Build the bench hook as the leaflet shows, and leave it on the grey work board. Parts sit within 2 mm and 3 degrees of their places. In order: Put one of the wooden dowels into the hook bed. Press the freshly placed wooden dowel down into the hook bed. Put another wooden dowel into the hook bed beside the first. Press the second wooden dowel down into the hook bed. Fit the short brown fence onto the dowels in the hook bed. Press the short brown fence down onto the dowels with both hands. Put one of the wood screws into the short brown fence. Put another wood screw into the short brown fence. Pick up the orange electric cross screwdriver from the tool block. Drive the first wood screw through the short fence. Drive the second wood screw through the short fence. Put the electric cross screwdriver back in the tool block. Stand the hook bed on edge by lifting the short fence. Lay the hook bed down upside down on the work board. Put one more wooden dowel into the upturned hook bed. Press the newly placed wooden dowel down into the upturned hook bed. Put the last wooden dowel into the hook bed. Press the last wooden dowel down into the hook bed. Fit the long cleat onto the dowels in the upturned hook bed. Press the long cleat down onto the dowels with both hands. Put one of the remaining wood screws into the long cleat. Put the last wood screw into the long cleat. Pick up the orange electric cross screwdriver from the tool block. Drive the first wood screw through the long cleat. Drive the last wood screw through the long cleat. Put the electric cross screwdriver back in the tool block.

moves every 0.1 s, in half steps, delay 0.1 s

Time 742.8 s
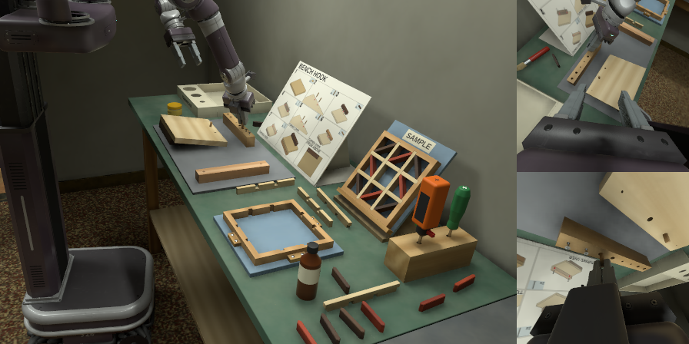C527 R496643621517587545407499537006e452533579 L450602650546574451428499431060e404494666

R419502493493500519500
R414516493490500520500
R423524493491500518500
R450524493496502512500
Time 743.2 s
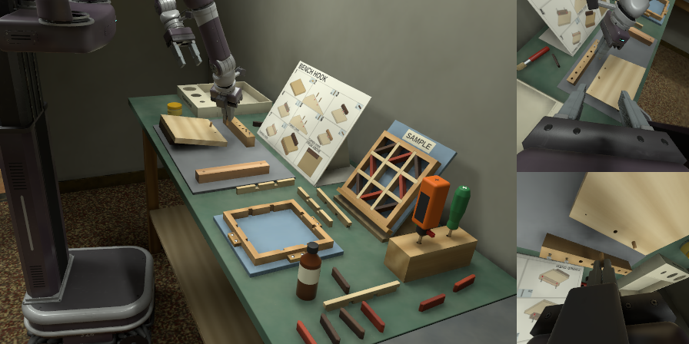C527 R482642620507591541408491537006e450527582 L450602650546574451428499431060e404494666

R473518496
R490508497499500502500
hold
hold
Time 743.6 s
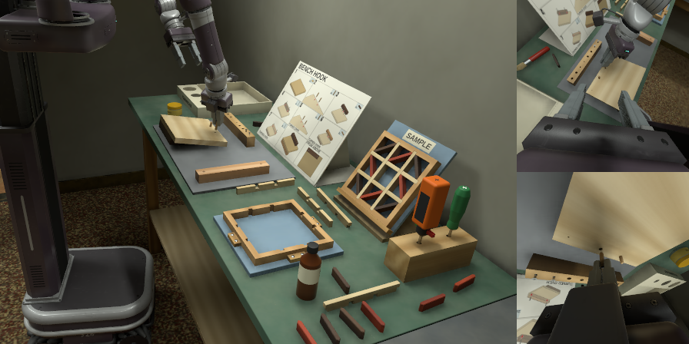C527 R475646620502592539409486538006e449528583 L450602650546574451428499431060e404494666

hold
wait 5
R496500498
R496504498
R496508498
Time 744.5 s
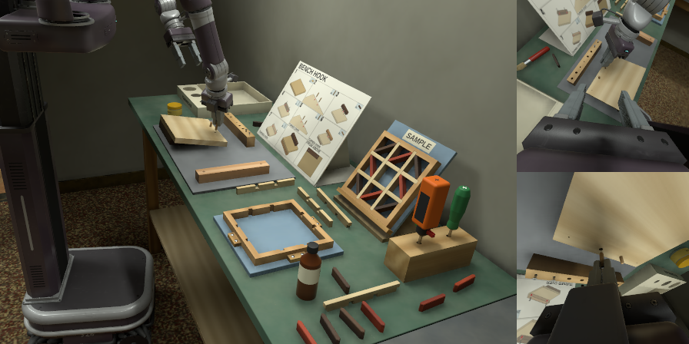C527 R475646620502592538409486538006e449529584 L450602650546574451428499431060e404494666

R496510498
R496510498
R496508498
R497506496
